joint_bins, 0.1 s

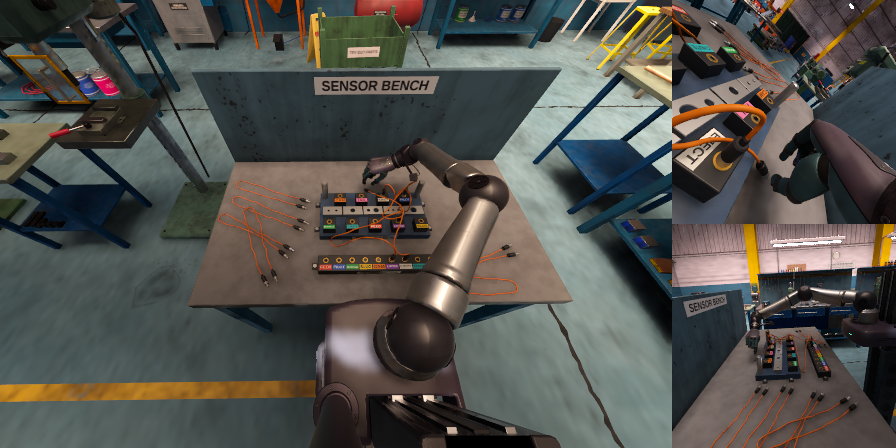R joints 34 82 53 49 -1 71 -111, 671 13 59, 10 28 -95, -8 96 27, 11, tips 14 28 124, 15 65 126, 6 43 74, -10 40 66, -22 39 60. Torso joints 751. Base. Head 0 57. Camera 13 153 763, 54 0 -84, 0 -100 0

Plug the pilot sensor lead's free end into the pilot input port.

128 128 128 128 128 128 128 29 128 128 128 128 128 128 128 128 128 128 128 128 128 128 128 128 128 128 128 128 128
